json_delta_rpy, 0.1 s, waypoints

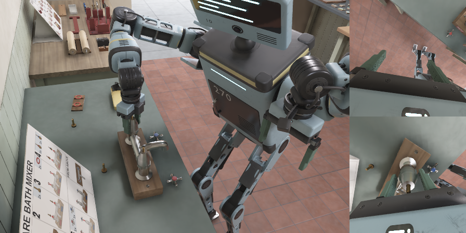R 460 -169 119, 0 0 -100, -92 -39 0, 58. L 339 351 342, 0 0 -100, 0 -100 0, 110. Base. Camera 900 587 850, -51 -60 -62, -79 62 5

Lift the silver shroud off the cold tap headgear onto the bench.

{"right": {"position": {"x": 0.1, "y": -0.3, "z": 0.5}, "rotation": {"roll": 0.0, "pitch": -0.1, "yaw": 0.1}}, "base": {"forward": 0.1, "left": 0.3, "turn_left": 0.0}}
